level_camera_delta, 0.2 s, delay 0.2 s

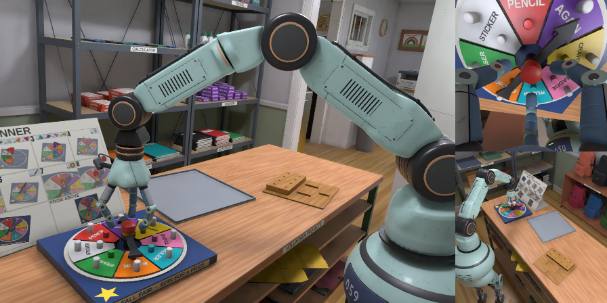R -187 405 779, 0 100 0, 83 -1 56, 58, tips 0 -37 147, 30 20 146, -33 20 146. Base. Camera 502, 3 27 96, 100 -10 0

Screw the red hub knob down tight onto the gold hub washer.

R488422511500500500502t500500500i503500500m500499501
